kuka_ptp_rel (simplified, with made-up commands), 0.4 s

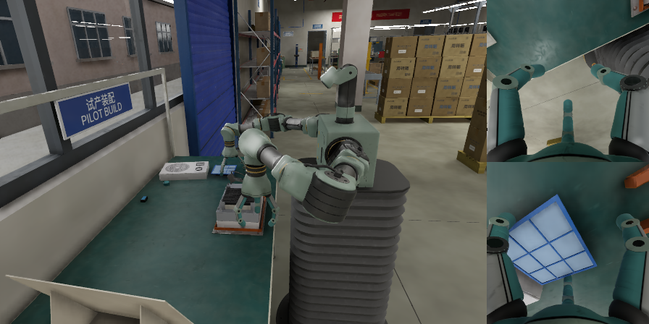R joints 80 53 -91 56 -118 94 35, 557 -508 845, 0 0 -100, -50 87 0, 142, tips 0 -88 142, 73 43 145, -74 43 145. L joints 122 74 -104 132 -113 119 -70, 327 343 1047, -1 0 -100, 6 -100 0, 80, tips 0 48 146, 41 -24 146, -41 -24 146. Torso joints 357. Base. Camera 254 1142 1545, 13 -92 -36, -99 -12 -3

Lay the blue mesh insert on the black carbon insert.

R: SET_thumb({thumb_x 0.0, thumb_y 1.7, thumb_z 1.1})
L: GRIP(80.1)
